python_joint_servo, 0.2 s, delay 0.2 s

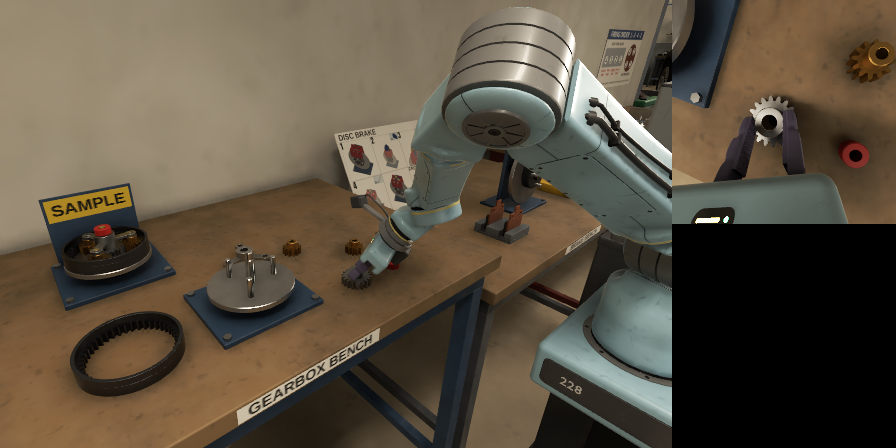R joints 17 55 -63 137 -32 -62 -97, 269 -421 33, 30 -55 -78, -88 -48 0, 31. Torso joints 515. Base. Camera 741 65 431, -58 -70 -42, -77 64 1
arm.servo_j([0.293, 0.959, -1.100, 2.386, -0.556, -1.076, -1.699])
arm.gripper.move(0.031)
torso.move(0.515)
base.move(0.000, 0.000, 0.000)

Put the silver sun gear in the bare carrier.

arm.servo_j([0.233, 0.862, -1.165, 2.314, -0.750, -0.979, -1.626])
arm.gripper.move(0.000)
